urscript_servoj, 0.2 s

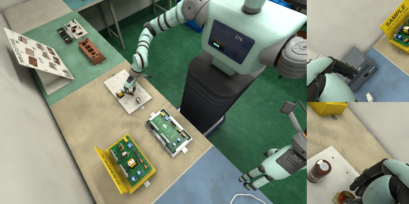R joints 27 53 -32 114 51 -84 74, 489 -254 52, 5 0 -100, 100 0 5, 15, tips 13 26 105, 18 53 106, 4 54 106. L joints 82 105 -57 121 113 -81 66, 442 346 346, 0 0 -100, -100 0 0, 81, tips 13 10 103, 18 -89 104, 3 -90 105. Torso joints 273. Base. Camera 645 225 767, -26 -41 -87, -78 62 -7
servoj([0.4711, 0.9229, -0.5543, 1.9982, 0.8976, -1.4590, 1.2881]) # right
rq_move(208) # right
set_thumb([0.013, 0.026, 0.105]) # right
set_index([0.018, 0.053, 0.106]) # right
set_middle([0.004, 0.054, 0.106]) # right
servoj([1.4286, 1.8248, -0.9888, 2.1145, 1.9671, -1.4171, 1.1547]) # left
rq_move(0) # left
set_thumb([0.013, 0.010, 0.103]) # left
set_index([0.018, -0.089, 0.104]) # left
set_middle([0.003, -0.090, 0.105]) # left
set_torso([0.273])
set_base([0.000, 0.000, 0.0000])

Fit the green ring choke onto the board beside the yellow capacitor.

servoj([0.4626, 0.9142, -0.5608, 1.9827, 0.8741, -1.4373, 1.2780]) # right
rq_move(255) # right
set_thumb([0.013, 0.033, 0.104]) # right
set_index([0.018, 0.045, 0.105]) # right
set_middle([0.004, 0.048, 0.105]) # right
set_base([0.000, 0.000, -0.0001])
